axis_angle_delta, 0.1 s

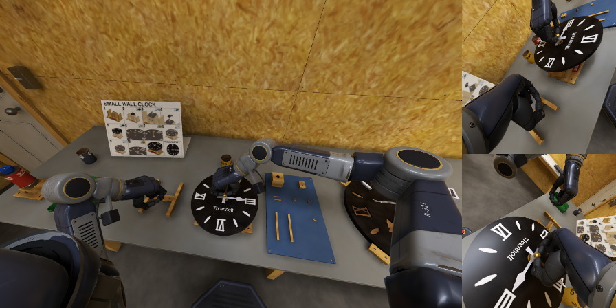R 407 81 127, 0 2 -100, -21 98 2, 2, tips 18 34 106, 19 57 108, 7 45 69, -10 42 62, -22 41 55. L 331 303 143, 0 0 -100, -82 57 0, 0, tips 17 -40 106, 19 -51 108, 7 -44 68, -10 -41 60, -22 -40 55. Base. Camera 115 13 634, 70 10 -70, 15 -99 0

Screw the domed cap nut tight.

right position: -0.2 0.0 -0.1; rotation: -0.05 0.15 0.99 0.1; gripper: 0.7; thumb: 0.2 -0.2 -0.1; index: -0.1 0.5 -0.1; middle: 0.0 0.0 -0.1; ring: 0.0 0.0 0.0; little: 0.0 0.0 0.0
left position: 0.0 0.0 0.0; rotation: 0.95 -0.30 0.00 0.1; gripper: 0.1; thumb: 0.1 -0.2 0.0; index: 0.0 0.3 -0.1; middle: 0.0 0.0 0.0; ring: 0.0 0.0 0.0; little: 0.1 0.0 -0.1
base: 0.0 0.0 0.0
